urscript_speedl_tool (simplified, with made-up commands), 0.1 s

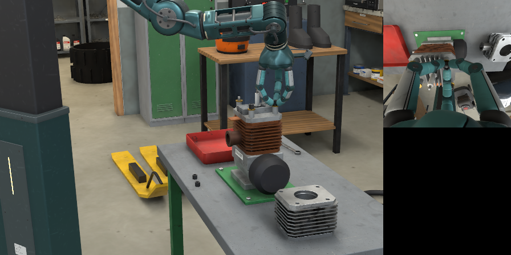R 219 407 1537, 0 100 0, -28 0 -96, 11, tips 0 -14 150, 11 6 151, -13 7 151. Base. Camera 664, -1 30 95, 100 3 0

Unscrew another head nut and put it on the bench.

speedl(in_tool([0.002, 0.005, -0.003, -0.05, -0.01, 1.96]), a=5)
rq_move(237)
set_thumb([0.000, 0.000, 0.000])
set_index([0.000, 0.000, 0.000])
set_middle([0.000, 0.000, 0.000])
set_base([0.000, 0.000, 0.00])
